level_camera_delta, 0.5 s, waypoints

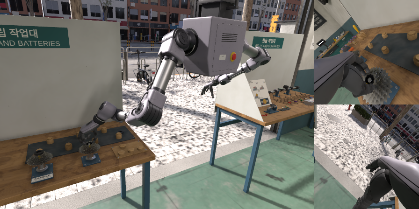R 456 464 1616, 0 100 0, -62 0 79, 96, tips 15 -12 123, 26 105 124, 5 106 125, -16 106 122, -40 102 103. L -363 551 934, -3 100 -1, 99 3 16, 32, tips 15 -24 124, 23 -71 125, 5 -70 125, -11 -40 66, -27 -38 60. Base. Camera 666, 1 33 94, 100 -3 0

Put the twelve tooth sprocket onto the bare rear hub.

R500500500 L501492502500504500509t500507500i500496500m500493501r500500500l500500500 B500500500
